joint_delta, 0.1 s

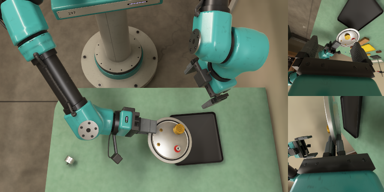R joints -10 57 70 72 51 -29, 753 65 965, 23 93 -27, -5 -27 -96, 8. L joints -9 37 74 -4 71 -65, 696 206 1087, -1 -29 -96, 97 24 -8, 94. Camera 944 11 1769, -34 6 -94, 18 98 -1

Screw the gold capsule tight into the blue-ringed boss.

R463512508555428487492 L528479491498533509500
